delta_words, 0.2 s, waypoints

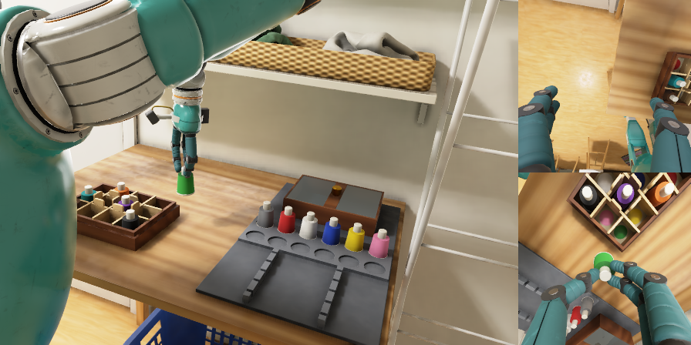R -132 353 855, -1 100 2, -41 -3 91, 11, tips 0 -15 145, 12 16 147, -12 10 146. L -580 290 956, 0 100 0, 96 0 -27, 126, tips 0 75 145, 12 -74 147, -12 -74 147. Base. Camera 498, 3 38 92, 100 -8 0

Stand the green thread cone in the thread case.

R left 59 down 5 away 22 tipaway 0 close 11t500509496i500491497m500495498 L up 1 tipaway 0 B500500500
